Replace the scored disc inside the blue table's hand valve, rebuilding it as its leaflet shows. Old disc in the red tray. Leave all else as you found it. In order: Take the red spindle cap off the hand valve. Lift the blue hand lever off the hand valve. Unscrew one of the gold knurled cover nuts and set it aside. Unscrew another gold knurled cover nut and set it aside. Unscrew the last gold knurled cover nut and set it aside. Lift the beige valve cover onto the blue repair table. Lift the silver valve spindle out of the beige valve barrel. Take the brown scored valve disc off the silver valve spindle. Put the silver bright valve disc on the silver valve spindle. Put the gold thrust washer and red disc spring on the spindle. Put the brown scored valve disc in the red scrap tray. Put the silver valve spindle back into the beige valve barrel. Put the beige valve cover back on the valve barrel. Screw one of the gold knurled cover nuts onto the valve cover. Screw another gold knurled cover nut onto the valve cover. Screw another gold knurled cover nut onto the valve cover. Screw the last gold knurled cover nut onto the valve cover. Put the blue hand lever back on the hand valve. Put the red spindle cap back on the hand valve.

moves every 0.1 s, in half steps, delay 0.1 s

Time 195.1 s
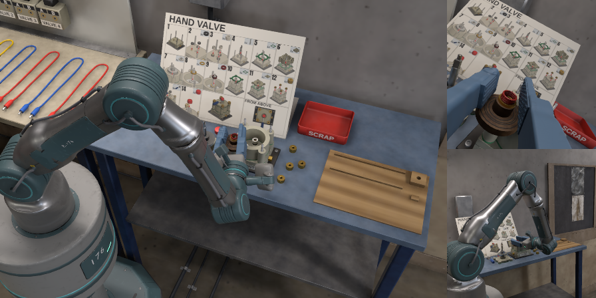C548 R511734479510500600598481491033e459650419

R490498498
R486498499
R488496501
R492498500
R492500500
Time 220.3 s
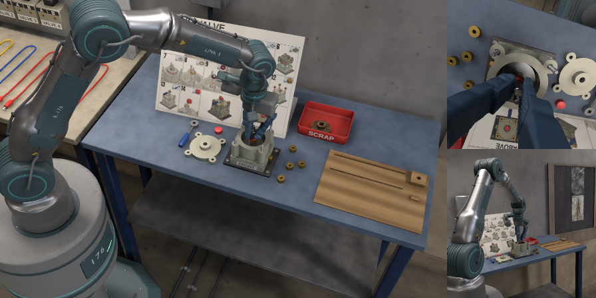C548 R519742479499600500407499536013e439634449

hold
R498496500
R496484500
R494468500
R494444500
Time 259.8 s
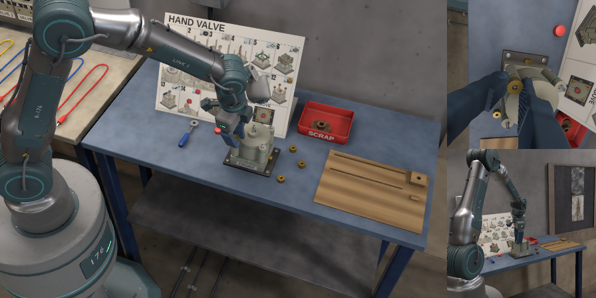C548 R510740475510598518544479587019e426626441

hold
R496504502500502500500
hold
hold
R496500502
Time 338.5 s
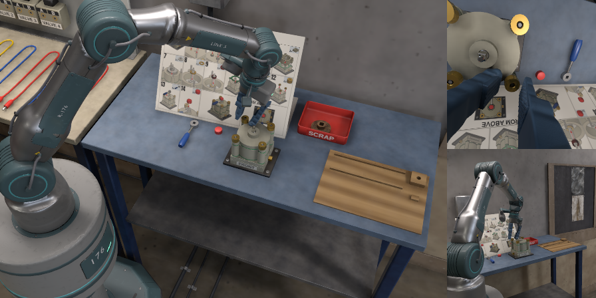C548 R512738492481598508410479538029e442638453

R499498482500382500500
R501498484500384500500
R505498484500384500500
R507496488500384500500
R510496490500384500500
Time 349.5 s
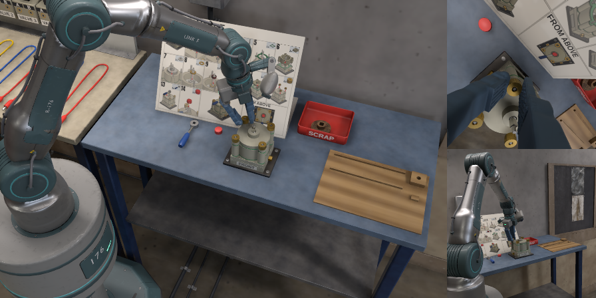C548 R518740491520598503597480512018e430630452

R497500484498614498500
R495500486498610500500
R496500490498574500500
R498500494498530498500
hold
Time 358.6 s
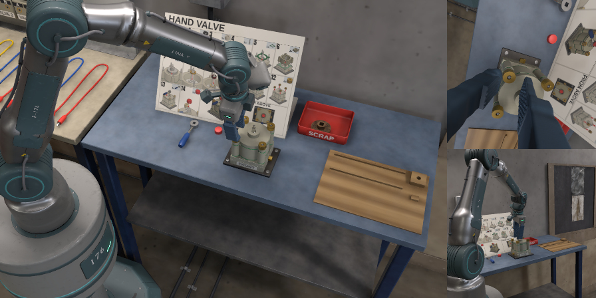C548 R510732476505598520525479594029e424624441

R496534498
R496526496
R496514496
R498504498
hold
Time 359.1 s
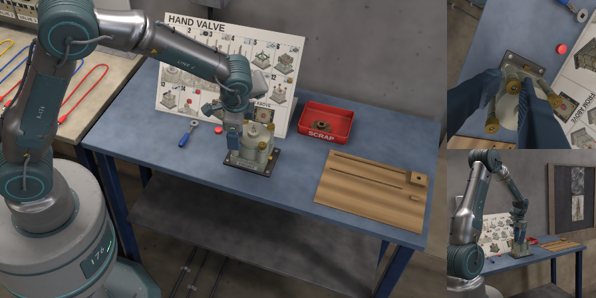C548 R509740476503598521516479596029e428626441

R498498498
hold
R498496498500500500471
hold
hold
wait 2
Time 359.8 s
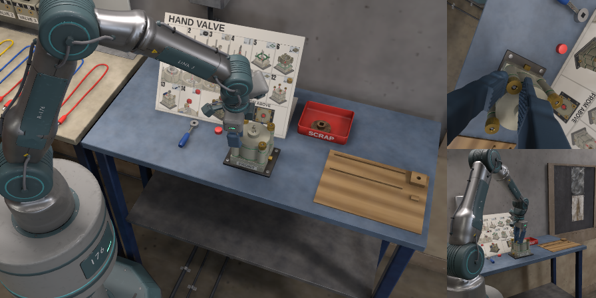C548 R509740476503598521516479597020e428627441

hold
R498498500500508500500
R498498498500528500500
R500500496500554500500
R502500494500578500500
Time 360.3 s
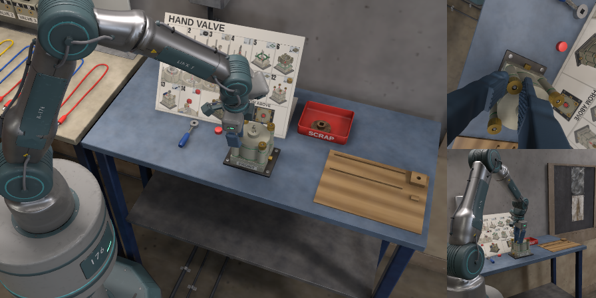C548 R509740476505598520524479595020e427626441

R504502492500594500500
R506502490498602500500
R504502490498604500500
R501502488500604498500
R499502488500592498500
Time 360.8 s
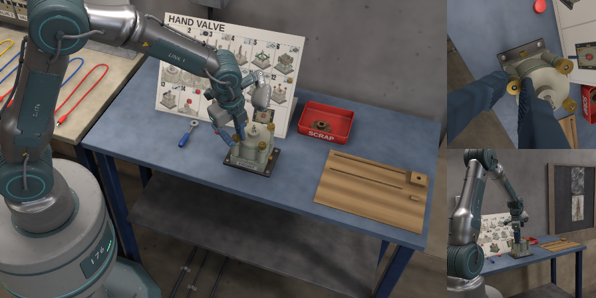C548 R511740474517598510586480548020e423624442

R500502492500554498500
R498502496498520500500
hold
hold
R498502500502502500515
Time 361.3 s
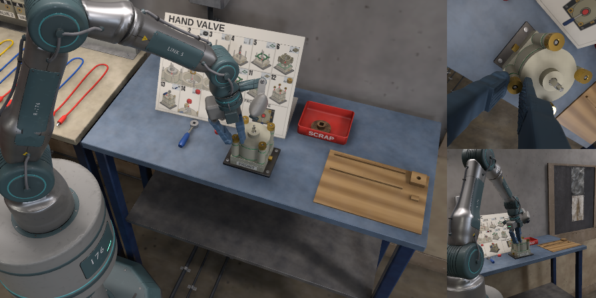C548 R511740473521598501597479509019e423624444

hold
hold
hold
R496496498
R498490498
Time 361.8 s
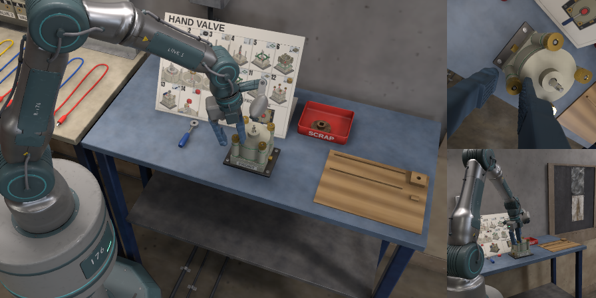C548 R511740473521598502598479508034e423624444

R500478498
R500462498
R494454506500488500500
R475460529500454500500
R457474554498418502500
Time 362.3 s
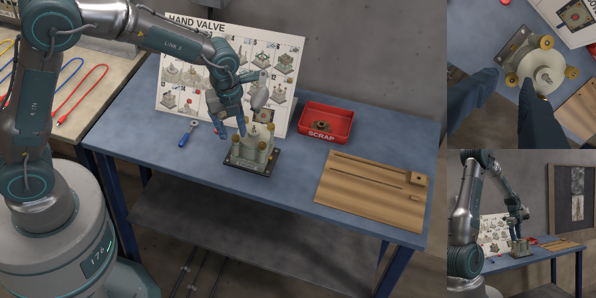C548 R511733474520598503597479514034e420623443

R441488573498396504500
R434500579498388504500
R428508580500386504500
R426514578500386504500
R425520574498386502500
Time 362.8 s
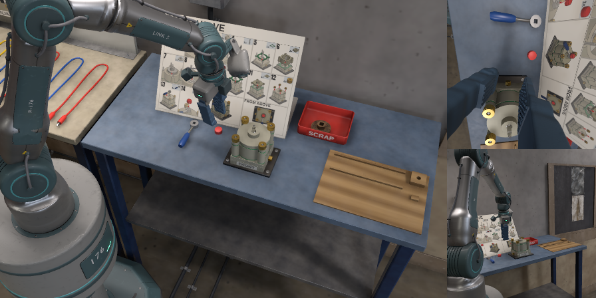C548 R495732493508599515544483588034e415622445

R427528570498386502500
R431538563498388502500
R436550553498388500500
R444564541498386500500
R455570526500390500500
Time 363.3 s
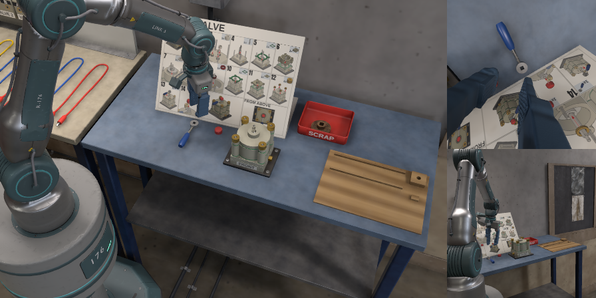C548 R478742510493599511447487584034e418624454

R473570511500404500500
R484556501500424500500
R492530498500458500500
hold
hold
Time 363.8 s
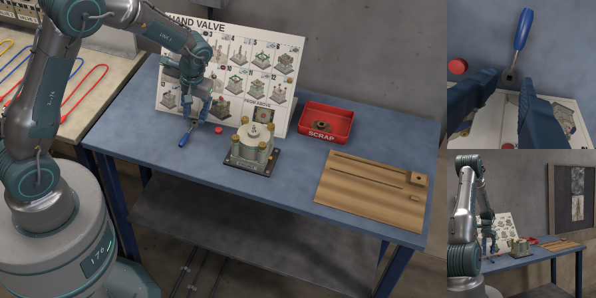C548 R473756512488599504407488534034e424630463

hold
R500518498
R500538496
R500540496
R498524498
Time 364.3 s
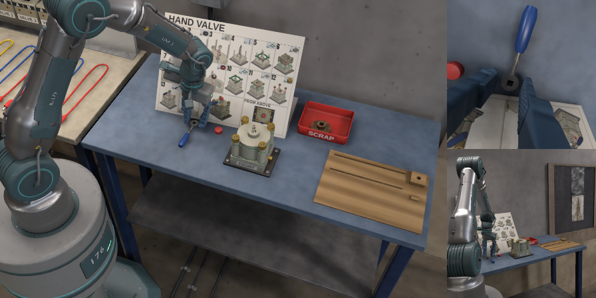C548 R473762512488599504407487535034e426632464

R500510498
R502502498
hold
hold
hold
R498496500500500498481
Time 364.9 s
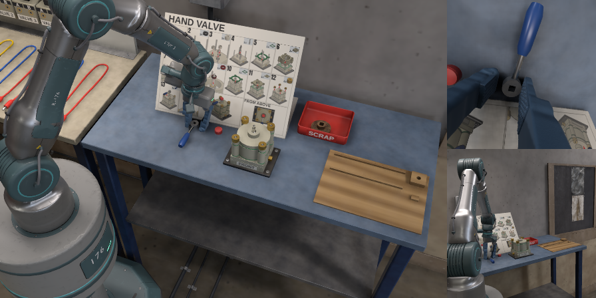C548 R473764511488599504407487535033e428633466

hold
hold
R498498498
hold
hold
R498490498
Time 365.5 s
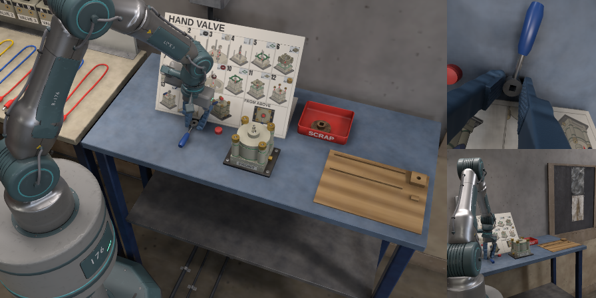C548 R473764511489599504407488535024e428633465

R498478498
R500452498
R502424496
R510402490
R519394481
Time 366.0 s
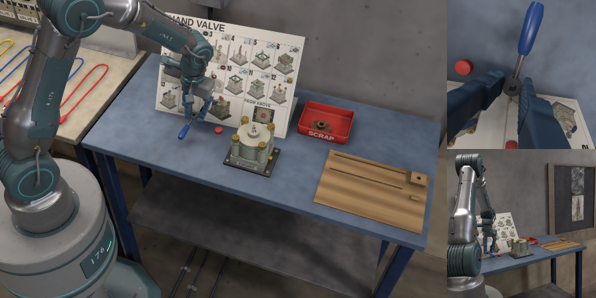C548 R474753511489599504407488535024e424630462

R533396472500500502500
R546404462
R560418453
R571432445
R579446438
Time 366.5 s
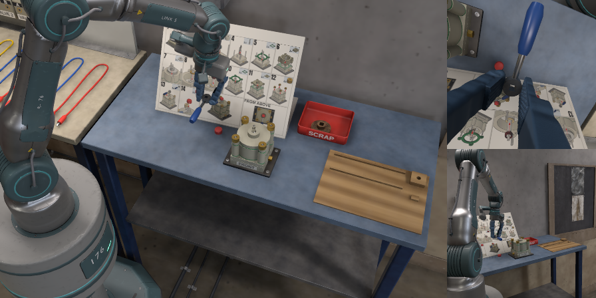C548 R486728502488599505407487535024e420625453

R583460434
R585472434
R587480432
R581494438
R566508449
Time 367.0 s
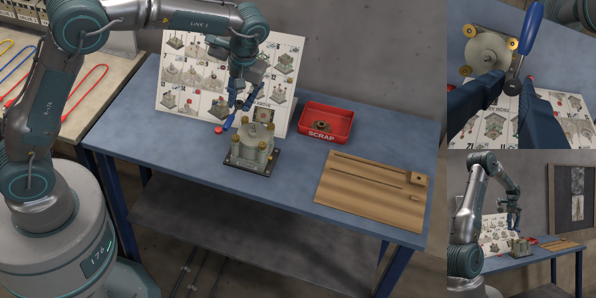C548 R509720485488599505407487535024e430629449

R542514466
R517506483
hold
hold
hold
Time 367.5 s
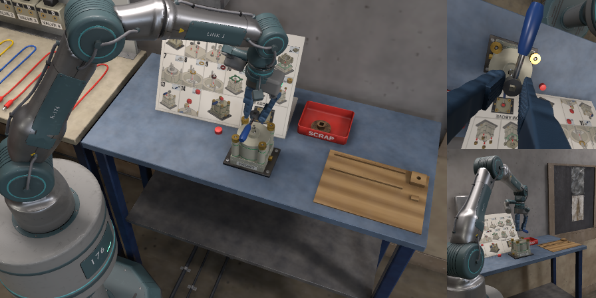C548 R517723479488599504407488535024e437633447

R498514500494500502500
R496532502490498502500
R496538502492498502500
R496530500
R498522498
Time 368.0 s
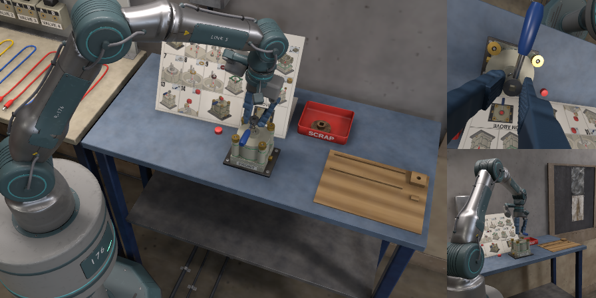C548 R517729480487599499407488535024e440635449

R496518498
R496516498
R498512500
R498506500
hold
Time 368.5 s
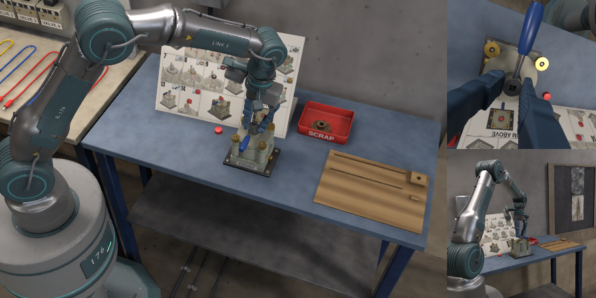C548 R517734480487599499407488535024e441636450

hold
R498496498
R498498498
R498506498
R498512498
R498510498
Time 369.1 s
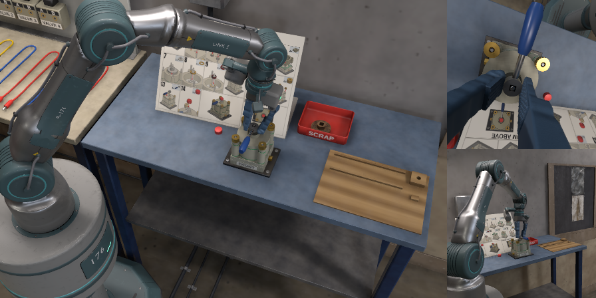C548 R517736480487599499407488535024e442636450

hold
hold
hold
R496498500500500500510
R496498500500500500509
hold
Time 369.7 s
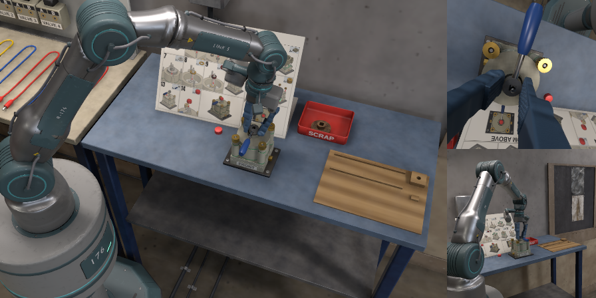C548 R517737480487599499407488535032e442637450

R498496498
R496490498
R494480498
R494466500
R496454500
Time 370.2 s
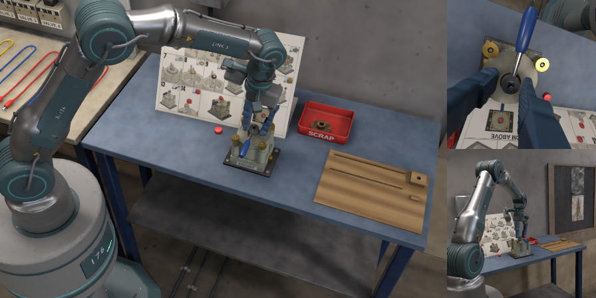C548 R517734480487599499407488535033e441636450

R486452511
R464462534502500500500
R439484557
R423508572502500500500
R422532576504500502500
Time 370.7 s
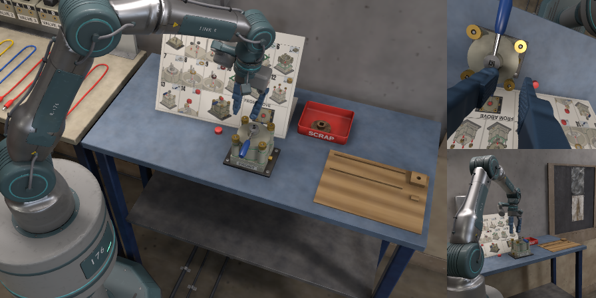C548 R508727488487599500407488534033e435632451

R429554569
R441578557504502502500
R454596542506502502500
R469600528
R485592513504500500500
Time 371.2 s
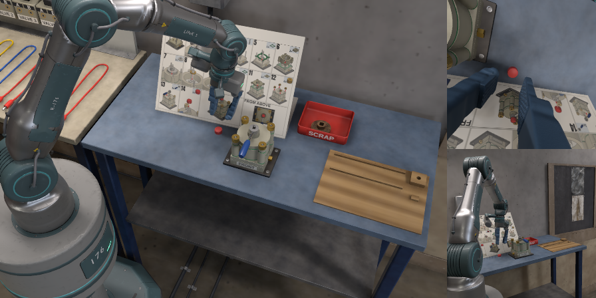C548 R493746504486599503407486535033e431632458

R492568504504500500500
R496532500
R498504498502500498500
hold
hold
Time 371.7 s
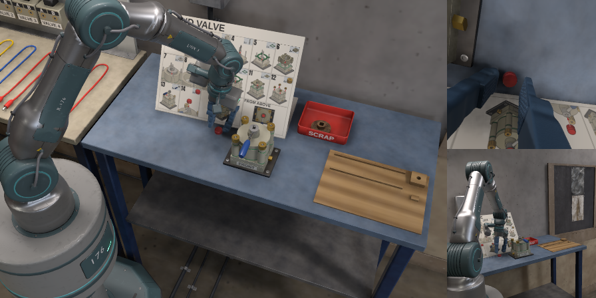C548 R491758505486599505407485534033e436636461

R500514500
R500530502
R500534502
R498522500
R500510496
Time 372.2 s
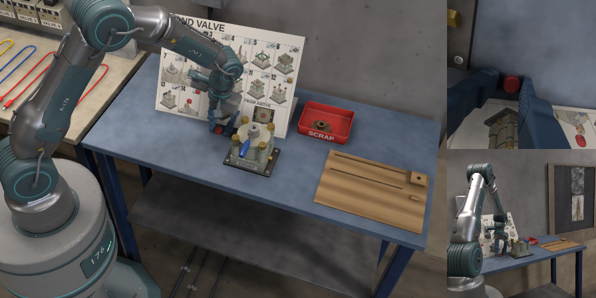C548 R492764505486599505407485534033e438638463

R502502496
hold
hold
hold
R500500498500500500468
hold
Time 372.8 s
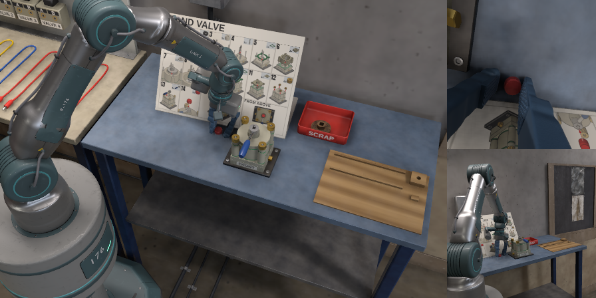C548 R492764505487599505407486534032e439639463

hold
hold
R496490498
R496478498
R498452498
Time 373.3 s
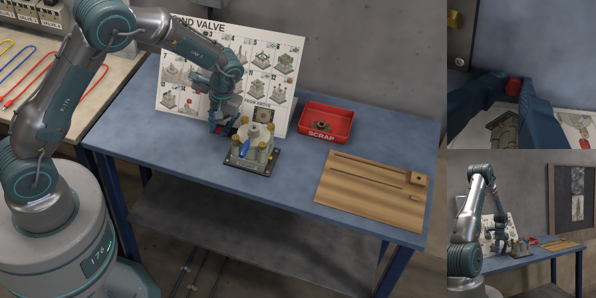C548 R493764505486599505407485534022e439639463

R500424496
R504402492
R509392488
R517390479
R525394469
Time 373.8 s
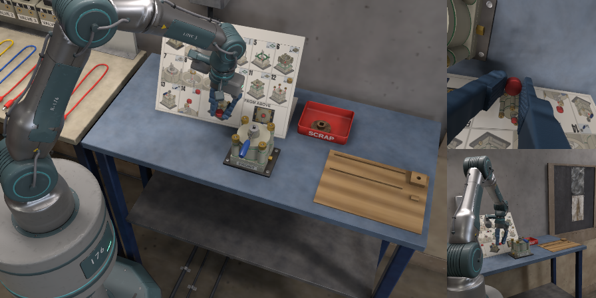C548 R494742503487599505407486534022e431632458

R536402458
R549416446
R561434435
R569452427
R565476429
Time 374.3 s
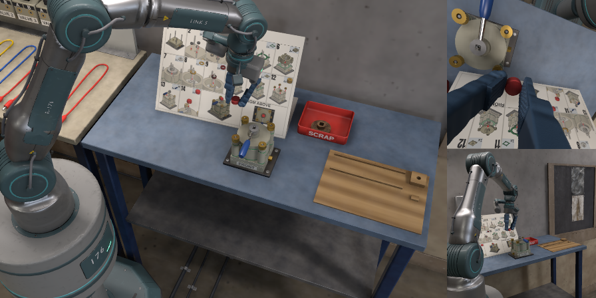C548 R507720490486599506407485534022e431629451

R555500439
R536512460
R515508481
hold
hold
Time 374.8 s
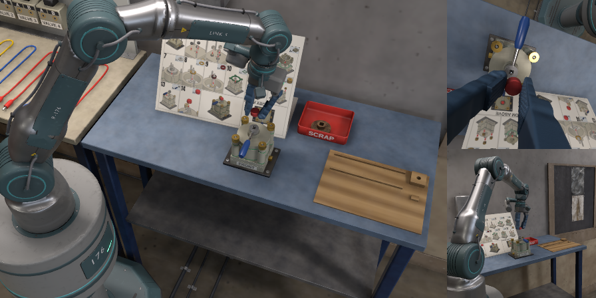C548 R518720479486599505407485534022e438633447

hold
R496520498
R496540498
R496544500
R498534500
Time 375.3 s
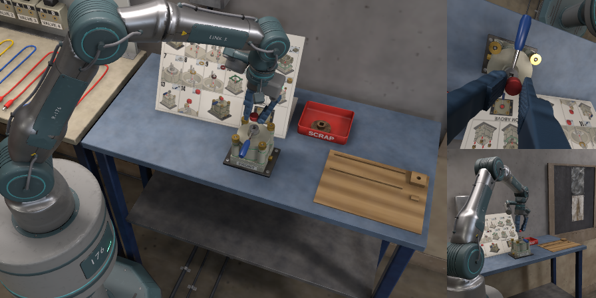C548 R517726479486599505407485534022e439634447

R498524498
R496514498
R498510498
R498508500
R498510498
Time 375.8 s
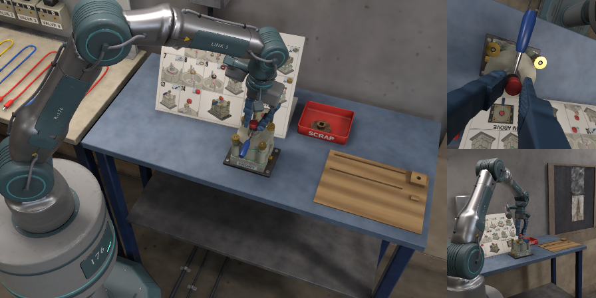C548 R517732479486599505407486534022e440635448

R496510498
R496508498
R496506498498500500500
hold
hold
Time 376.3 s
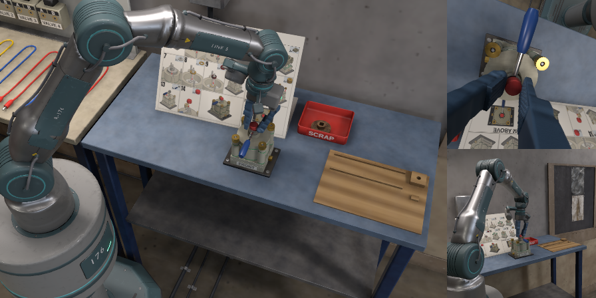C548 R517733479487599504407486534022e441635448

R498498498
R496490498
R496490498
hold
hold
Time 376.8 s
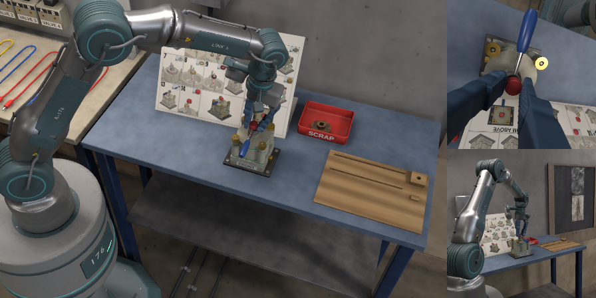C548 R517732479486599504407486534022e441635448

hold
R498488498
R498480498
R496472498
R498474498
R498488500
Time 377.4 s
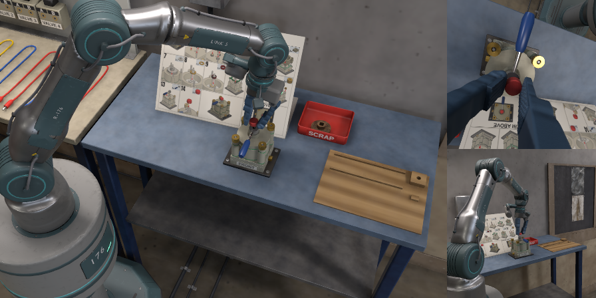C548 R517729479486599504407486534022e440635448

R498508498
R498516498
R498512498
R496510500
R496510500
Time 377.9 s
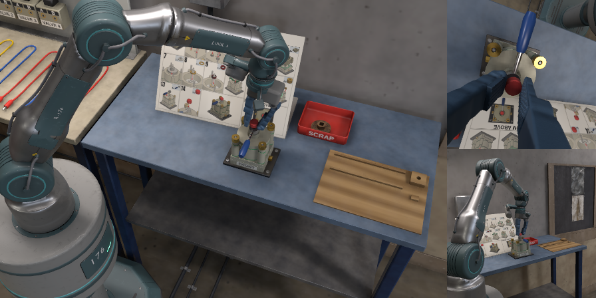C548 R518731479486599504407486534022e441635448

R498510500
R498510498
R498510498
R498506498
hold
